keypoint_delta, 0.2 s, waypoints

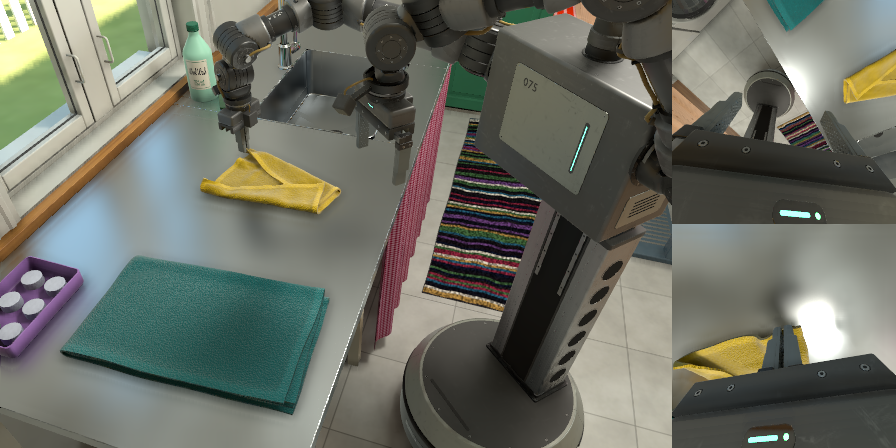R -238 787 1168, 0 100 0, 52 0 85, 3. L 78 522 741, 0 100 0, -46 0 89, 110. Camera 821, 0 67 74, 100 -1 0

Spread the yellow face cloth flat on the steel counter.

R490472479502500504497500496 L500500499
